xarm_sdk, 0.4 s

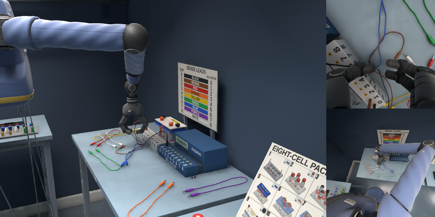R 661 -153 89, 0 2 -100, -82 57 1, 22, tips 0 -23 159, 15 22 160, -15 22 160. Base. Camera 89 -1854 690, 39 89 -25, 91 -41 -2
arm.set_servo_cartesian([661.0, -153.0, 88.5, 179.2, 1.2, -124.7])
arm.set_gripper_position(125)
arm.move_thumb(0.0, -23.3, 158.8)
arm.move_index(15.2, 21.6, 159.8)
arm.move_middle(-15.2, 21.6, 159.8)
base.move(0.0, 0.0, 0.0)

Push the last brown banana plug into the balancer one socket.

arm.set_servo_cartesian([670.2, -137.6, 59.8, 179.6, 1.9, -109.7])
arm.move_index(15.2, 22.2, 159.8)
arm.move_middle(-15.2, 22.1, 159.8)
